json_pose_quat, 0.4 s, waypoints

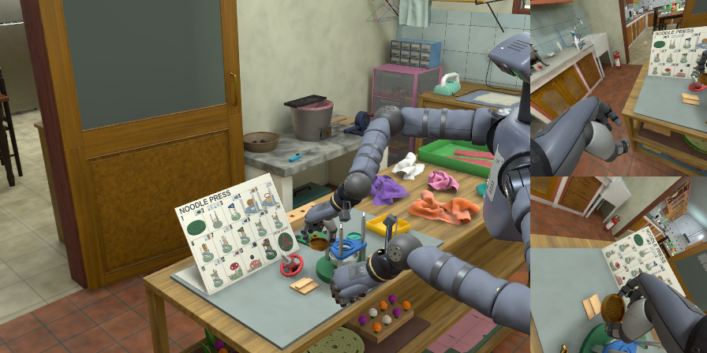R 565 -9 198, 2 -21 -98, 100 -2 3, 32, tips 15 14 124, 14 78 125, 7 44 63, -10 42 57, -22 41 52. L 442 301 234, 7 -42 -91, -99 -17 0, 15, tips 15 -26 124, 15 -68 125, 7 -43 74, -10 -40 66, -22 -39 59. Base. Camera 317 1412 978, 25 -89 -37, -97 -26 -3
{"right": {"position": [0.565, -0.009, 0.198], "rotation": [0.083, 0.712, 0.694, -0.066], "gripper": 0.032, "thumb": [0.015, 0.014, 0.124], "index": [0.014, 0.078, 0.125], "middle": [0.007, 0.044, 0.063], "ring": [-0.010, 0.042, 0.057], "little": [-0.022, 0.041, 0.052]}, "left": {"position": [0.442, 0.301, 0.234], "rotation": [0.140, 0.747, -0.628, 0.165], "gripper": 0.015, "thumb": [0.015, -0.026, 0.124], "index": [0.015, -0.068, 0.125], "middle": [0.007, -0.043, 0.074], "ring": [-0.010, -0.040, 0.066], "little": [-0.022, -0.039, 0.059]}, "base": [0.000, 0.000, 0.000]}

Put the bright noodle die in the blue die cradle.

{"right": {"position": [0.553, -0.097, 0.252], "rotation": [0.083, 0.712, 0.694, -0.067], "gripper": 0.017, "thumb": [0.017, 0.036, 0.120], "index": [0.017, 0.057, 0.121], "middle": [0.007, 0.045, 0.063], "ring": [-0.011, 0.043, 0.056], "little": [-0.022, 0.041, 0.051]}, "left": {"position": [0.441, 0.301, 0.234], "middle": [0.007, -0.044, 0.074], "little": [-0.021, -0.039, 0.059]}}
